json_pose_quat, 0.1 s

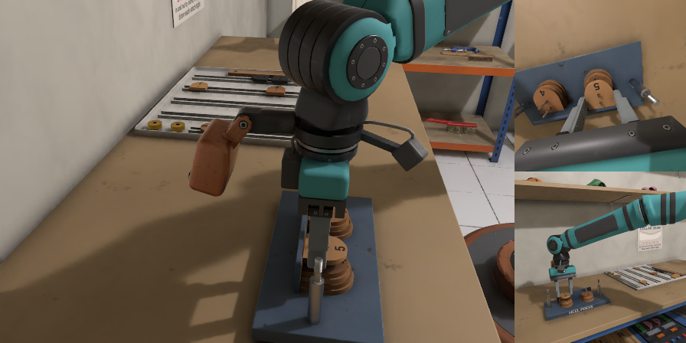R 599 506 872, 0 0 -100, -3 100 0, 47. Camera 589 957 1213, 16 -86 -48, -98 -18 1
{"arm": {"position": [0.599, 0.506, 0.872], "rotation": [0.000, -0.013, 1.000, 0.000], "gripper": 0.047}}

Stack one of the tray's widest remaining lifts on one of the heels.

{"arm": {"position": [0.600, 0.505, 0.865], "rotation": [0.000, -0.013, 1.000, -0.001], "gripper": 0.039}}
